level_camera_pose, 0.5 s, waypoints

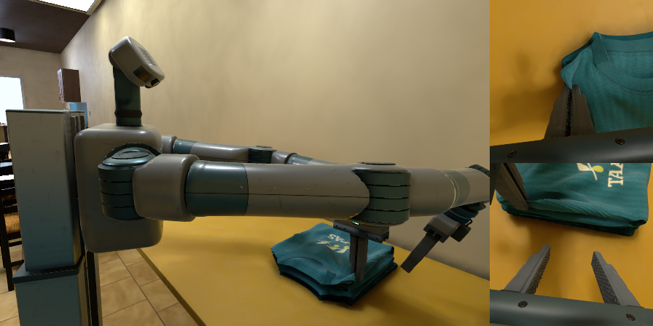R 464 376 652, -26 92 30, 75 0 66, 69. L 319 420 652, 3 100 -4, -66 5 75, 4. Base. Camera 1293, 1 18 98, 100 -3 0
R616594413474592530575500566069 L580605413503600496434505575004 B500500500

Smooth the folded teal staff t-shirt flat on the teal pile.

L581603411504600496434505575047
